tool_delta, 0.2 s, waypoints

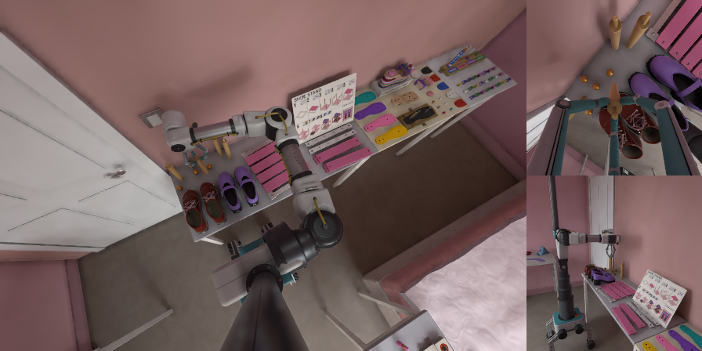R -318 912 435, -1 100 0, 63 1 -77, 20, tips 0 -16 198, 14 9 198, -15 8 198. Base. Camera 1148, 0 93 36, 100 0 0

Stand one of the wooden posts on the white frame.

R572509496499501502501t500524491i469481485m533482484 B500500500
